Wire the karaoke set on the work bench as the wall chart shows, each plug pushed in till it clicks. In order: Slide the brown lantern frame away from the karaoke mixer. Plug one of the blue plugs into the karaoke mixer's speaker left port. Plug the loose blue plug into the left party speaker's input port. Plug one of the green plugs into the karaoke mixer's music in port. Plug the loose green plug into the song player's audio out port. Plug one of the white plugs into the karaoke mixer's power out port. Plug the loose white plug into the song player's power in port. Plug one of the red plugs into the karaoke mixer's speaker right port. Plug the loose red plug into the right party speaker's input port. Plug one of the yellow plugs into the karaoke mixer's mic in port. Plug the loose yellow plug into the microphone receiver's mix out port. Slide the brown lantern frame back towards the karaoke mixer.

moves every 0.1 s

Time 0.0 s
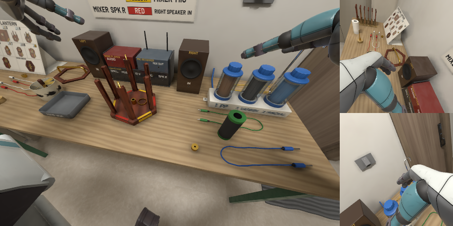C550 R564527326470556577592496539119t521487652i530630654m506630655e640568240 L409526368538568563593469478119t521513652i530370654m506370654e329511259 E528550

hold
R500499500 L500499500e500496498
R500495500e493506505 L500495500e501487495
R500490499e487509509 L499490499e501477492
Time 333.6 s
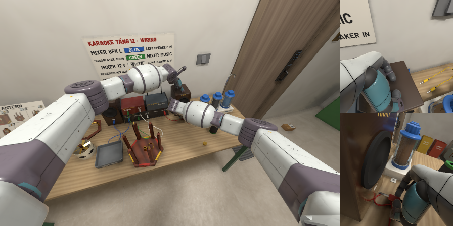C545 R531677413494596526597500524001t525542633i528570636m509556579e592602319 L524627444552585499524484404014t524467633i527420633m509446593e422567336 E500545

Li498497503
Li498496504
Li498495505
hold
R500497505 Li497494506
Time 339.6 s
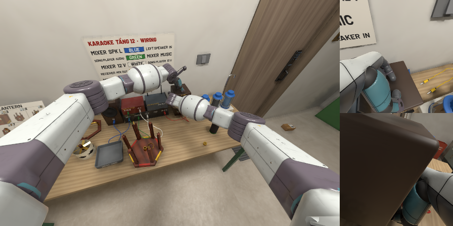C545 R528674427494596527597500523004t523539634i527570636m509556579e581598325 L524626444552585500524485404015t524467633i526418635m509446593e422567336 E500545

Rt500498500i500502500 Li497491504
Rt500496500i499507500m500499505
Rt501494499i499510499m500500507 Li497490505
Rt501493500i499510499m500500507
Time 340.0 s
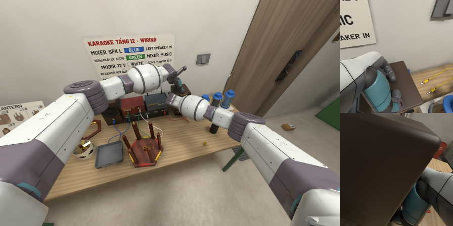C545 R528674427494596527597500523010t523535634i527577636m509555583e581598325 L524626444552585500524485404015t524466633i526418635m509446593e422567336 E500545

Rt501497499m500500507
Rm500499506
Rt500502499m500499505
Rm500499503
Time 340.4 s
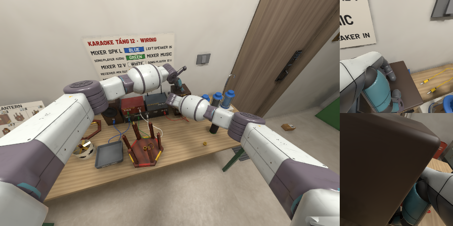C545 R528674427494596527597500523016t524533633i526583635m509555591e581598325 L524626444552585500524485404015t524466633i526418635m509446593e422567336 E500545

Rt500501500
R501497501
R501489498
R503482492 L500511499
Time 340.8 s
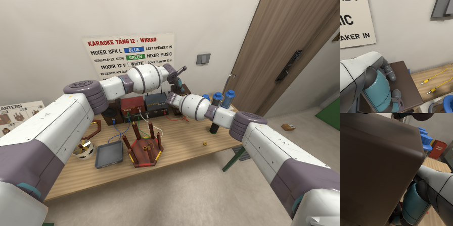C545 R528671426494596527597500523015t524533633i526583635m509554592e583597325 L524626444552585500524485404015t524466633i526417635m509446593e422567336 E500545

R505481483 L500502499497500500500e500496500
R507485478 L500491500e498491501
R506489479 L500481501499500499500e497487501
R504495484 L501473500i499500499
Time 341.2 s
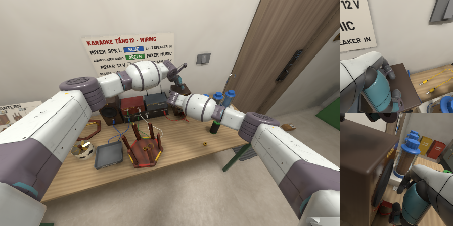C545 R531664417494596527597500523015t524533633i526583635m509554592e592596321 L524621442552585499524484404019t524467633i524408640m509446593e421564335 E500545

R502498492 L500471499i501507496
L500474498500500500500i502508496
L500479500i501506497
R500504500 L500485501
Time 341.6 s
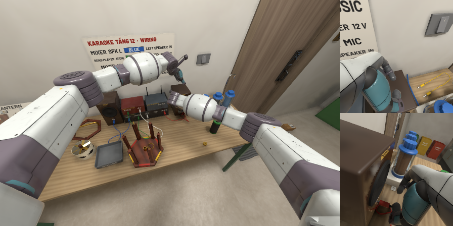C545 R531664416494596527597500523015t524533633i526583635m509554592e593596321 L524609443552585500524485404015t524467633i525416636m509446593e420559336 E500545

hold
L500502500500501500500
hold
hold
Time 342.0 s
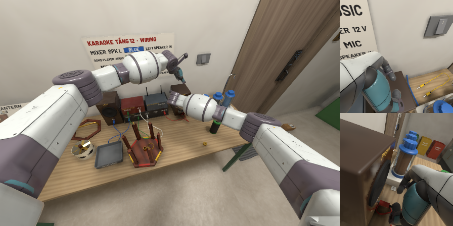C545 R531664416494596527597500523015t524533633i526583635m509554592e593596321 L524608443552585500523485404015t524466633i526417635m509446593e419558336 E500545

hold
hold
R500504498
R500504497 L500504500
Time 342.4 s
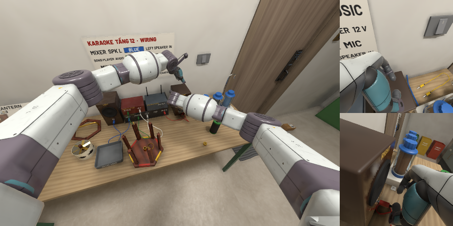C545 R531664416494596527597500523015t524533633i526583635m509554592e593596321 L524608443552585500523485404015t524466633i526417635m509446593e419558336 E500545

R500505496 L500505500
hold
hold
hold
L500504500499500503500
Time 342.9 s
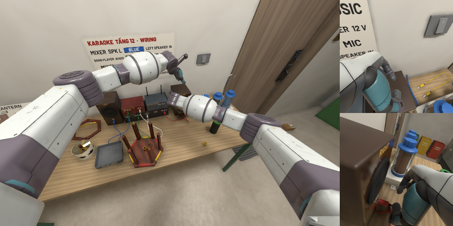C545 R531665415494596527597500523015t524533633i526583635m509554592e593597320 L524609443552585500523485404015t524466633i526417635m509446593e419558336 E500545

L500507501497501507500
L501510501496502512500e522488506
L501512502495502515500
L501513502495502516500
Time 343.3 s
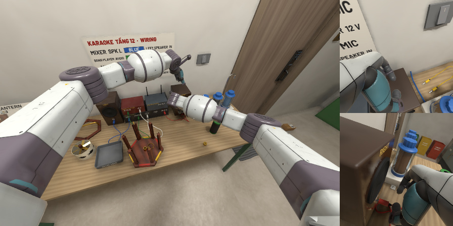C545 R531665415494596527597500523015t524533633i526583635m509554592e594597320 L524612443540591495524484404015t524467633i526417635m509446593e427555338 E500545

L500515502495502516500
L500520501496502514500
L500526500497501510500
L500529500498500506500
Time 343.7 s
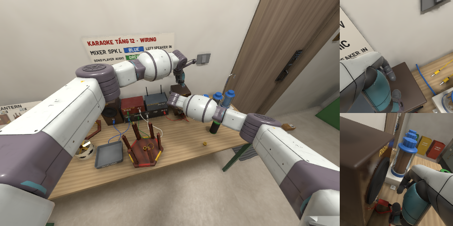C545 R531665415494596526597500523015t524533633i526583635m509554592e593597320 L523620444523597488524483405015t524467633i526417635m509446593e438554339 E500545

L500526500e509509500
L499519500
L499515500
L500514499
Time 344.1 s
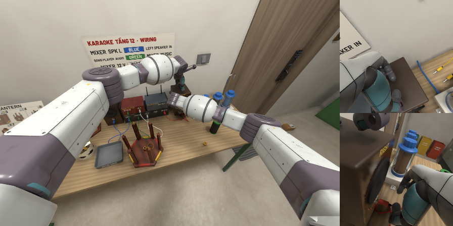C545 R531665415494596527597500523015t524533633i526583635m509554592e594597321 L523627444521597488525483405014t524467633i526418634m509446593e441557339 E500545

L500516498
L501516498
Li499498503
Li499497504
